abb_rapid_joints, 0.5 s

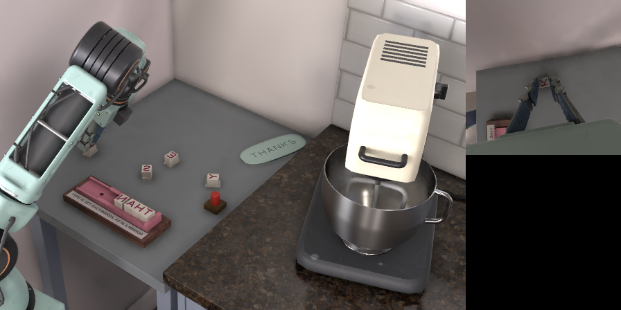R joints 23 45 43 97 -1 41 -80, 548 202 890, 1 48 -88, 100 -1 0, 26. Torso joints 312. Base. Camera -486 -730 1903, 70 37 -61, 49 -87 3
MoveAbsJ [22.8,45.0,42.8,96.9,-0.9,41.3,-79.5], vmax, fine, tool0;
g_MoveTo 25.5;
Set_torso [312.4];
Set_base [0.0,0.0,0.0];

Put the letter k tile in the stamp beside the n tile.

MoveAbsJ [22.9,44.8,42.9,97.0,-0.9,41.4,-79.6], vmax, fine, tool0;
g_MoveTo 15.1;
Set_base [0.0,-0.2,0.0];
